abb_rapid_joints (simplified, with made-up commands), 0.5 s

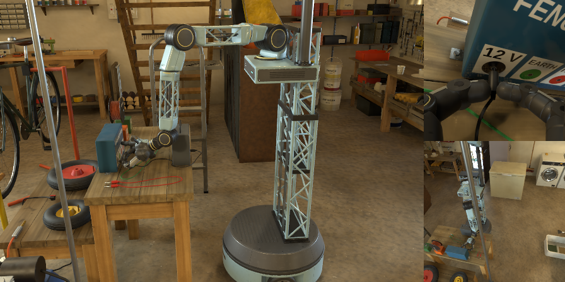R joints -25 81 2 93 46 -57 60, 818 199 48, 83 -25 -51, -7 -94 34, 6, tips 0 -16 159, 30 104 173, 0 13 161, -30 93 177. Torso joints 787. Base. Camera 488 2017 833, -6 -93 -36, -100 7 -2
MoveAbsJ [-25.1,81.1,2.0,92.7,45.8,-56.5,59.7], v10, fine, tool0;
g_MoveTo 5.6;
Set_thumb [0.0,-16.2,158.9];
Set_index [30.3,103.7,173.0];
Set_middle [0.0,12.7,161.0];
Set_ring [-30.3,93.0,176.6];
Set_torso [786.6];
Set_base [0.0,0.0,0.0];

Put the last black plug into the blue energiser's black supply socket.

MoveAbsJ [-24.9,81.2,2.0,91.5,46.0,-55.7,59.0], v20, fine, tool0;
g_MoveTo 0.0;
Set_thumb [0.0,-0.3,147.7];
Set_index [30.3,107.2,170.3];
Set_middle [0.0,-12.8,143.4];
Set_ring [-30.3,94.2,176.0];
